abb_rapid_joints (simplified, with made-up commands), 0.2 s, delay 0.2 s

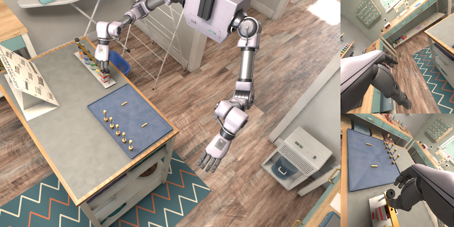R joints -4 48 114 60 -67 -18, 450 -393 163, 0 0 -100, 82 57 0, 39, tips 15 20 124, 23 73 126, 5 74 125, -11 40 66, -27 38 59. L joints 32 28 98 28 -92 4, 592 425 292, 0 0 -100, -100 0 0, 96, tips 15 12 123, 26 -105 124, 5 -106 125, -16 -106 122, -40 -102 103. Torso joints 784. Base. Camera 1128 526 1292, -49 -30 -82, -63 77 9
T_ROB_R: MoveAbsJ [-4.2,48.0,114.2,59.8,-66.6,-17.6], v10, fine, tool0;
T_ROB_R: g_MoveTo 38.8;
T_ROB_R: Set_thumb [15.2,19.7,124.2];
T_ROB_R: Set_index [22.9,73.4,125.6];
T_ROB_R: Set_middle [5.0,73.7,125.4];
T_ROB_R: Set_ring [-11.3,40.2,66.2];
T_ROB_R: Set_little [-27.1,37.7,59.2];
T_ROB_L: MoveAbsJ [31.8,27.7,97.7,27.6,-91.5,3.6], v10, fine, tool0;
T_ROB_L: g_MoveTo 96.0;
T_ROB_L: Set_thumb [15.0,12.0,123.1];
T_ROB_L: Set_index [25.9,-105.4,124.4];
T_ROB_L: Set_middle [5.0,-106.2,125.3];
T_ROB_L: Set_ring [-16.1,-106.3,121.7];
T_ROB_L: Set_little [-39.7,-102.0,103.2];
Set_torso [784.2];
Set_base [0.0,0.0,0.0];

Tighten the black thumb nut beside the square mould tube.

T_ROB_R: MoveAbsJ [-3.7,47.3,114.0,59.5,-67.1,-18.1], v20, fine, tool0;
T_ROB_R: g_MoveTo 39.0;
T_ROB_R: Set_thumb [14.7,20.0,124.1];
T_ROB_R: Set_index [22.7,73.8,125.1];
T_ROB_R: Set_middle [5.0,73.8,125.1];
T_ROB_R: Set_ring [-11.5,40.1,65.5];
T_ROB_R: Set_little [-27.2,37.7,59.1];
T_ROB_L: MoveAbsJ [31.8,27.7,97.6,27.5,-91.6,3.5], v10, fine, tool0;
Set_base [0.0,-0.4,0.0];
